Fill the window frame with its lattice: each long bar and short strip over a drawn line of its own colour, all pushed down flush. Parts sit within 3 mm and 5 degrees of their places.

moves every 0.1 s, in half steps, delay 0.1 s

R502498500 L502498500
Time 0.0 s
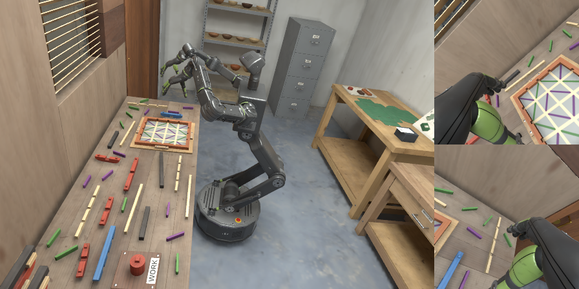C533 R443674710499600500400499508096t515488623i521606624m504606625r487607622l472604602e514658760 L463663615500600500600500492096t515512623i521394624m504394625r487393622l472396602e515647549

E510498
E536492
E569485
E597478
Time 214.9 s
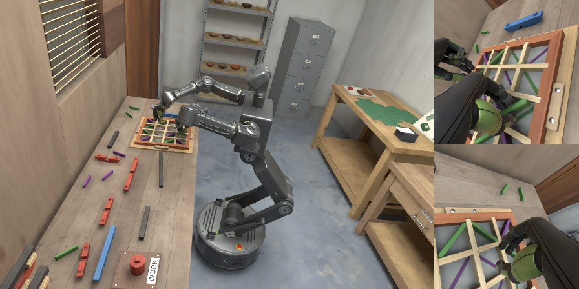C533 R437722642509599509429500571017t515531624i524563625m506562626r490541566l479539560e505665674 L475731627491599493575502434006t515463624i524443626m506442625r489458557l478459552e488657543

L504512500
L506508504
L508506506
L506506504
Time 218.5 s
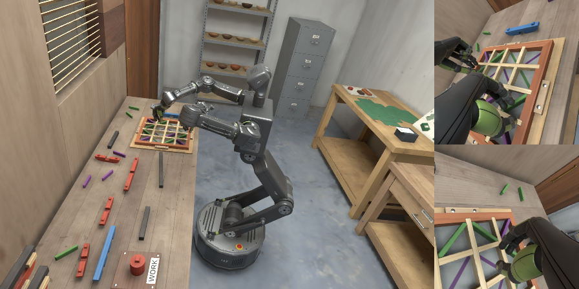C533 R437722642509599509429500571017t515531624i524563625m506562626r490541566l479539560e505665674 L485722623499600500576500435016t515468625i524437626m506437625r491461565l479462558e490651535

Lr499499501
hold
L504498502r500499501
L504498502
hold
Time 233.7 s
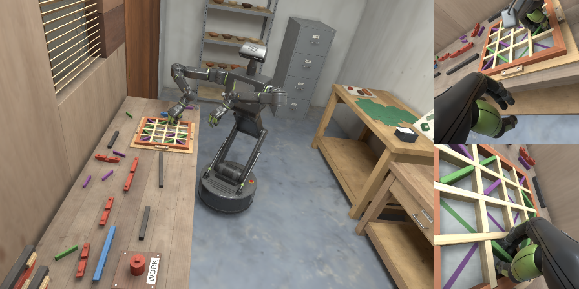C533 R457738664483598514437500422015t514530625i523560625m506561625r490542557l478541552e450675745 L526722649501600499588500547016t515468625i524437626m506437625r490460566l479461560e609651622

Ri501506501
R500492500i501506501
R499484498i501507502
R501472497i501506501e501482497
R504464498
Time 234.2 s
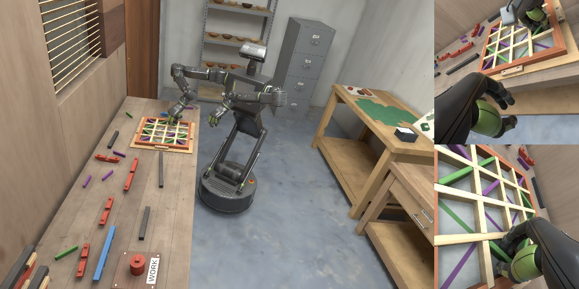C533 R457736663483598514437500422019t514530625i524566626m506561625r490542557l478541552e450674745 L525723649501600499588500548016t515468625i524437626m506437625r490460566l479461560e609651622

R504456500t501501500i500497500m500501500r500499504l500500502
R503450501i499496500l500499503
R501446502l500499503
R501448502r500500502
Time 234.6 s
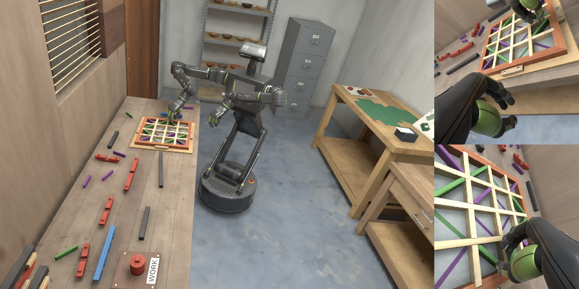C533 R457725663483598514437500422017t515531625i523563626m506562626r490541561l478540555e450670746 L526723649501600499588500548016t515468625i524437626m506437625r490460566l479461560e609651622

R503466501r500500502l500500502
hold
Rr500500502
Rr500500502l501500502
R503496501r500500502
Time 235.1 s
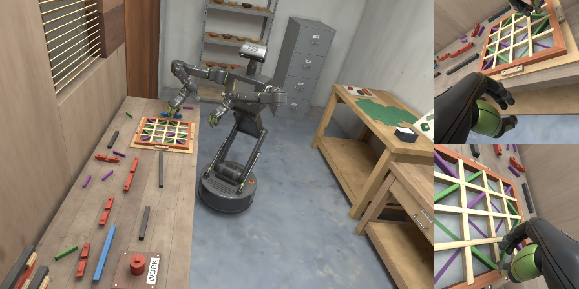C533 R457722663483598514437500423017t515531625i523563626m506562626r490541564l478540558e451669747 L526723649501600499588500548016t515468625i524437626m506437625r490460566l479461560e609651622

Rr500500502
Rl500499501 B501501500
B506504499
B513508497
Rl501500501 B520513496
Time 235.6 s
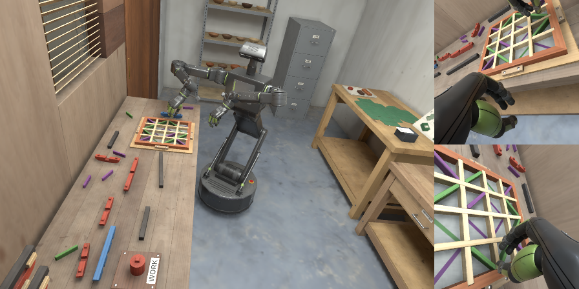C533 R457721663483598514437499423017t515531625i523563626m506562626r490541566l478539559e451669744 L526722648501600499588500547016t515468625i524437626m506437625r490460566l479461560e609651619

B527517495
R502500495 B534521494
B539525492
B544528491
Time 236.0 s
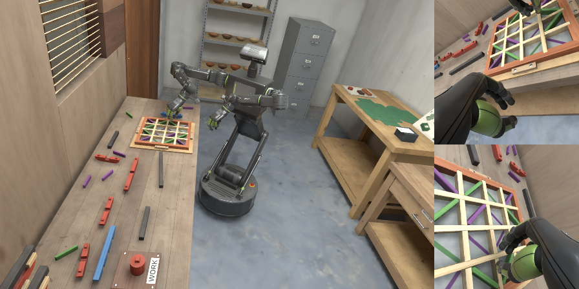C533 R457722649483598514435500424017t515531625i523563626m506562626r490541566l479539560e452669730 L525722633501600499589500546016t515468625i524437626m506437625r490460566l479461560e608651602

B548530490
B552533490
B555535489
B558537488
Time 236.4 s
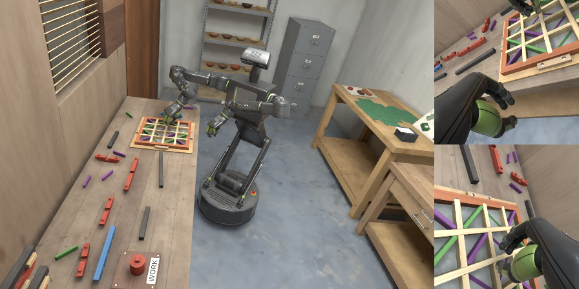C533 R455722625483598515433500426017t515531625i523563626m506562626r490541566l479539560e453669708 L522722606501600499590500543016t515468625i524437626m506437625r490460566l479461560e605651575

B560537488
B560538488
B560538488
B560538488
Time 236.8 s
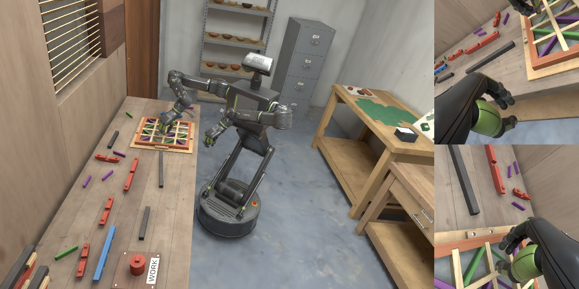C533 R452722602484597515430500428017t515531625i523563626m506562626r490541566l479539560e453669682 L519723581501600499592500540016t515468625i524437626m506437625r490460566l479461560e600651544

B558536489
B556535489
B552533490
B548531490
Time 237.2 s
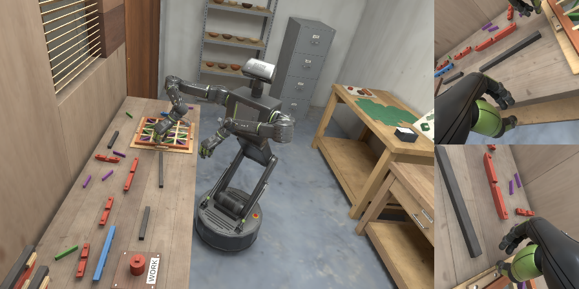C533 R449722577484597516428500431017t515531625i523563626m506562626r490541566l479539560e452669658 L515723554501600499593500537016t515468625i524437626m506437625r490460566l479461560e595651515

B544528491
B539524492
B533521494
B527517495
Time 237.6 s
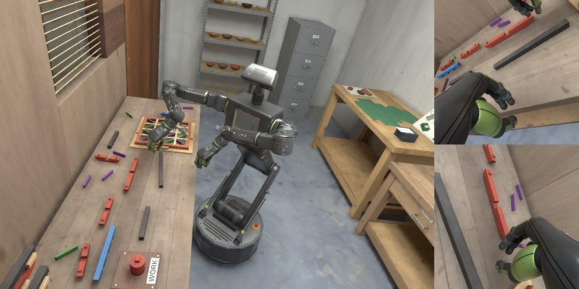C533 R446722558485597516426500433017t515531625i523563626m506562626r490541566l479539560e451669640 L512723534501600499594500534016t515468625i524437626m506437625r490460566l479461560e590651494

B521513496
B514509497
B507505498
hold
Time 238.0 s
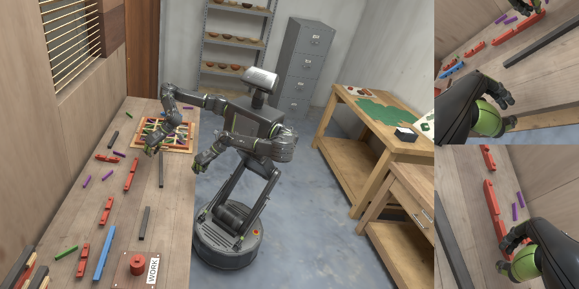C533 R445722550485597517425500433017t515531625i523563626m506562626r490541566l479539560e451669634 L510723525501600499594500533016t515468625i524437626m506437625r490460566l479461560e588651486

hold
hold
hold
hold
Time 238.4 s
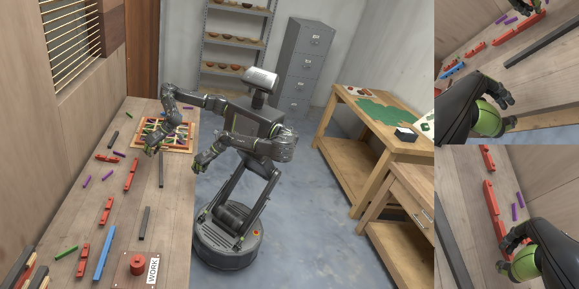C533 R445722551485598516425500433017t515531625i523563626m506562626r490541566l479539560e451669634 L510722526501600499594500533016t515468625i524437626m506437625r490460566l479461560e588651486

hold
hold
hold
R470498512496492498500t500498500i500502500m500502500
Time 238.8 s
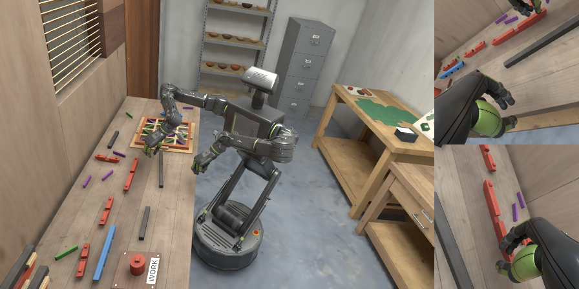C533 R445722550485597516425500433017t515531625i523563626m506562626r490541566l479539560e451669634 L510723525501600499594500533016t515468625i524437626m506437625r490460566l479461560e588651486

R433498522495484496500
R406500532493480493500m500502500
R394500535492476491500
R389500538492474491500
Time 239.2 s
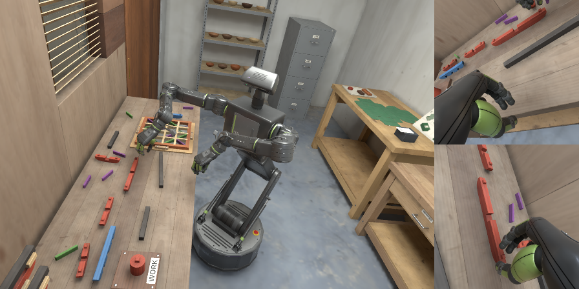C533 R426722556488599510436501423020t515529625i523565626m506565626r490541566l479539560e453672646 L510722525501600499594500533016t515468625i524437626m506437625r490460566l479461560e588651486

R389498538493474493500
R390498535493474493500
R390500535495474492500e496498483
R397500533495476492500
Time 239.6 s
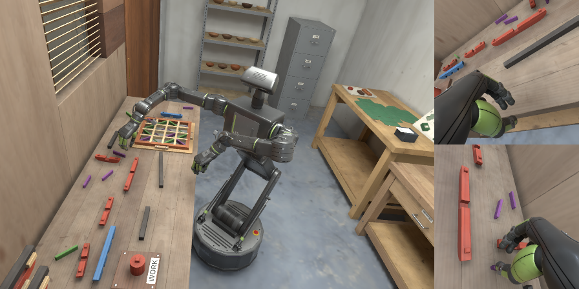C533 R405723563494600504450501414021t515529625i523565626m506565626r490541566l479539560e454673648 L510723525501600499594500533016t515468625i524437626m506437625r490460566l479461560e589651486

R405498530496478493500
R420506527497482495500
R438512521498486497500
R464510514499490498500
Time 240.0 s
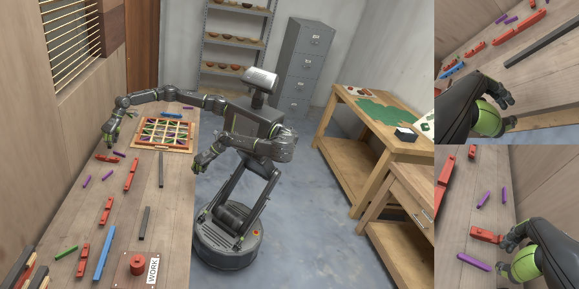C533 R385724568499600501463500407021t515529625i523565626m506565626r490541566l479539560e451675636 L510723525501600499594500533016t515468625i524437626m506437625r490460566l479461560e589651486

hold
hold
R504496502
hold
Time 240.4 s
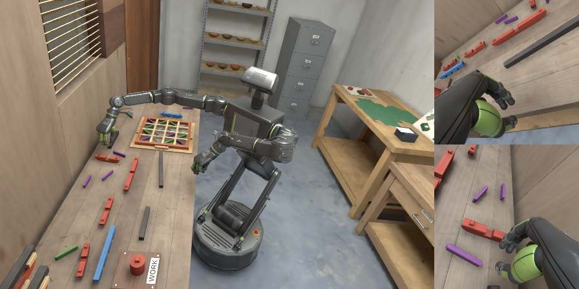C533 R382725570500600500466500406021t515529625i523565626m506565626r490541566l479539560e451676634 L510722525501600499594500533016t515468625i524437626m506437625r490460566l479461560e589651486

R523500499
R550504496
R563516495
R562528496
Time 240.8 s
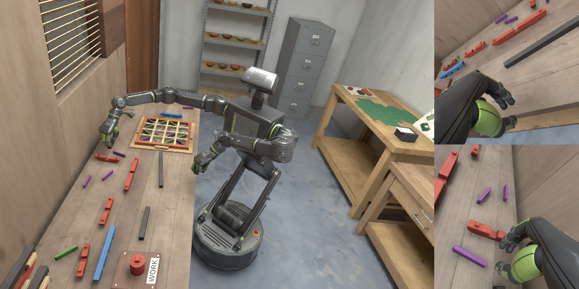C533 R389727569499600501466500406021t515529625i523565626m506565626r490541566l479539560e452676642 L510723525501600499594500533016t515468625i524437626m506437625r490460566l479461560e589651486

R543542496
R521548499
R507544500
R503532501t500505500i500495500m500496500
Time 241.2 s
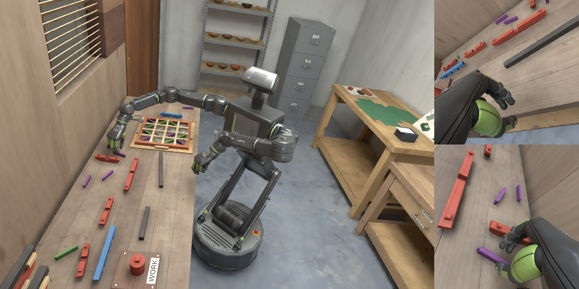C533 R396737568500600501466501406021t515529625i523565626m506565626r490541566l479539560e453679646 L510723525501600499594500533016t515468625i524437626m506437625r490460566l479461560e589651486

R503518501t500507500i500494500m500494500
R503506501i500493500
R503500501t500506500i500493500m500494500
Rt500506500i500493500m500494500
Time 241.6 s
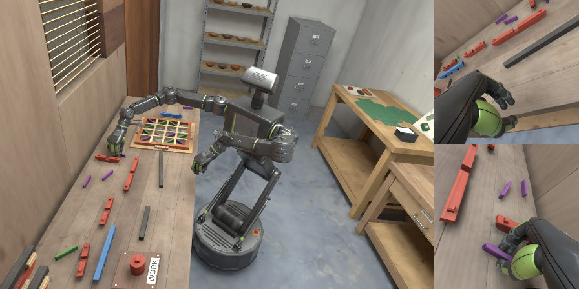C533 R396740568500600501466500406009t515535625i524558626m506559626r490541566l479539560e453680645 L510723525501600499594500533016t515468625i524437626m506437625r490460566l479461560e589651486

Rt500502499i500497499m500499499
Rt501507497i499496498m500498498l500500499
R503498501t501510496i499495497m499497497r500500497l500500497
R503494501m499497498
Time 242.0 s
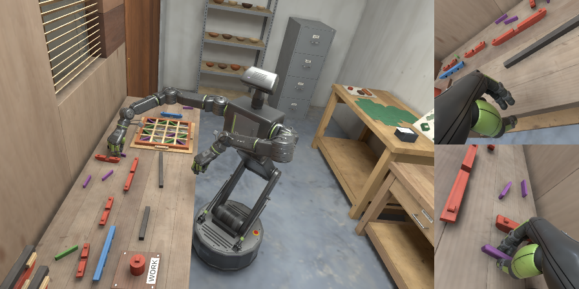C533 R396741568500600501466500406006t515535625i524556626m507558625r490541566l479539559e453680645 L510723525501600499594500533016t515468625i524437626m506437625r490460566l479461560e589651486

R504490500t501508498r500500497l501500497
R503476501r500500497l501501498e500490500
R502458499e498480501
R502444499i499496499r500500497l500500498
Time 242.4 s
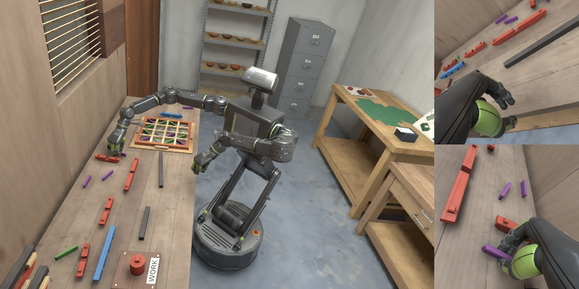C533 R396737569499600500466500406006t514536625i524556625m506558625r490541562l479540556e453677646 L510722525501600499594500533016t515468625i524437626m506437625r490460566l479461560e589651486

R504438500
R504434500r500501497l500500498
R503440501
R503460501
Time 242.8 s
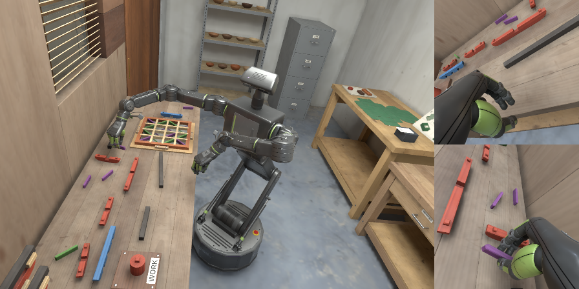C533 R396725568499600500466500406006t514536625i524556626m506558625r490541559l479540553e453674647 L510722525501600499594500533016t515468625i524437626m506437625r490460566l479461560e589651486

Rt502508497i499495498m500497499r500501499l500501499
hold
hold
hold
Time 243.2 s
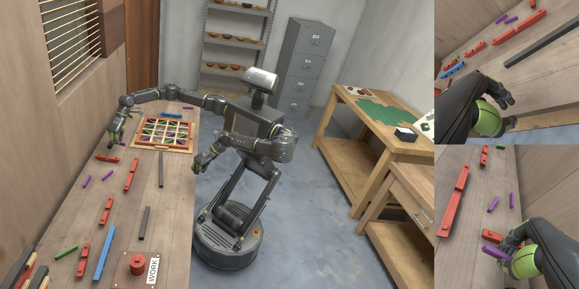C533 R396722568500600501466500406006t515536624i524556626m506558625r490542557l478541552e453674646 L510723525501600499594500533016t515468625i524437626m506437625r490460566l479461560e589651486

B502503495
B505509485
B510517473
R505494497500500500500 B514524461
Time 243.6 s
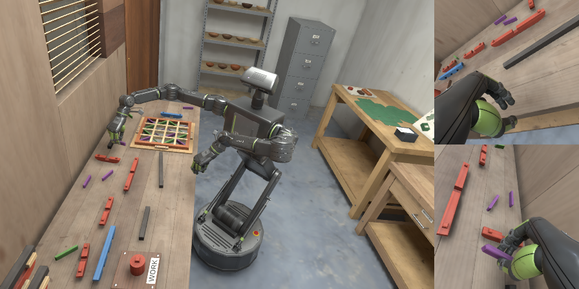C533 R396722573500600500462500407006t515536624i524556626m506558625r490542557l478541552e457674648 L508722525501600499596500529016t515468625i524437626m506437625r490460566l479461560e586651481

R505494494 B519530450
B523535441
B526540433
B527542428
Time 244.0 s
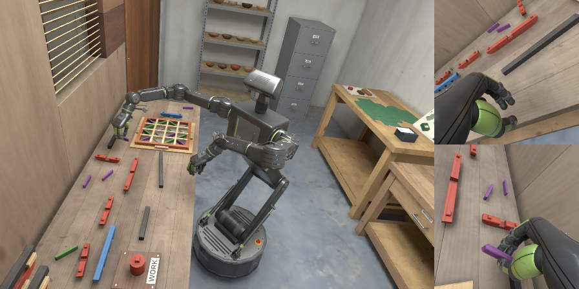C533 R399722585500600500449500414006t515536624i524556626m506558625r490542557l478541552e472674651 L503722521500600499599500515016t515468625i524437626m506437625r490460566l479461560e571651465

B529544424
B530545423
R502498501 B530545423
B529543426
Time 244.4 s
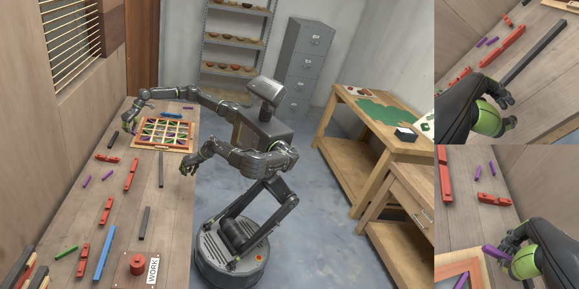C533 R407722604500600500431500428006t515536624i524556626m506558625r490542557l478541552e493674652 L493722518500600499600500492016t515468625i524437626m506437625r490460566l479461560e546651448

B526540432
B524537438
B520532447
B516526456
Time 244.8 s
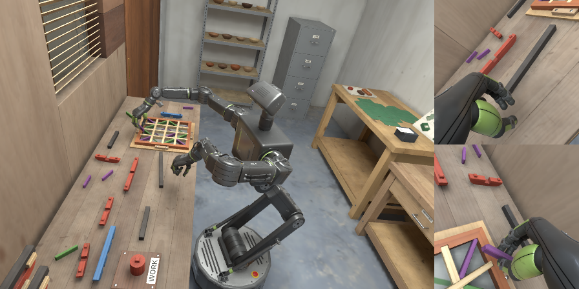C533 R417722620500600500417500445006t515536624i524556626m506558625r490542557l478541552e510674648 L483723517500600499596500471016t515468625i524437626m506437625r490460566l479461560e523651439

B512519467
B507512480
B503506491
B499505493
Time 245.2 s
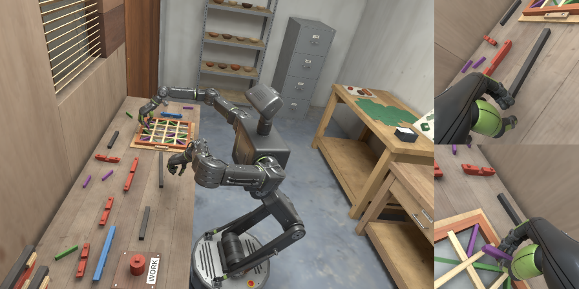C533 R422722624500600500413500450006t515536624i524556626m506558625r490542557l478541552e516674647 L480723517500600499593500464016t515468625i524437626m506437625r490460566l479461560e515651437

B498511483
B496521470
B496530458
B495537448
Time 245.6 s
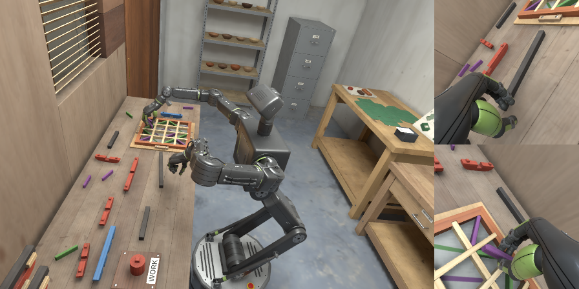C533 R433722630500600500409500458006t515536624i524556626m506558625r490542557l478541552e529674644 L483723519500600499590500457016t515468625i524437626m506437625r490460566l479461560e511651434

B494544439
B494549432
B494552427
B494553424
